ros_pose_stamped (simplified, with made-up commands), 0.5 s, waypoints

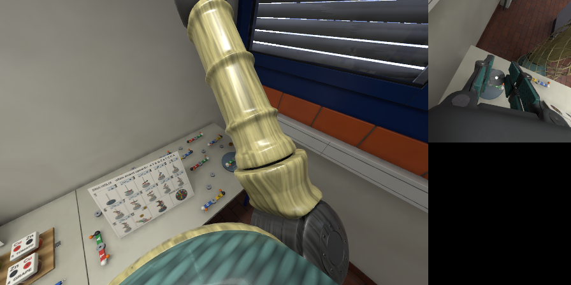R 517 -625 331, -64 -6 -77, -10 100 0, 33. Base. Head -42 43. Camera 112 -56 840, 54 -49 -68, -67 -74 0
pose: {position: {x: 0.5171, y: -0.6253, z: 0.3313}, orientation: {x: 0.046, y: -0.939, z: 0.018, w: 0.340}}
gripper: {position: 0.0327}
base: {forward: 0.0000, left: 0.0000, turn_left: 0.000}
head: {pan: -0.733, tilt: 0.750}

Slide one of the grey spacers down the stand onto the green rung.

pose: {position: {x: 0.5173, y: -0.6251, z: 0.1441}, orientation: {x: 0.046, y: -0.939, z: 0.018, w: 0.340}}
gripper: {position: 0.0227}
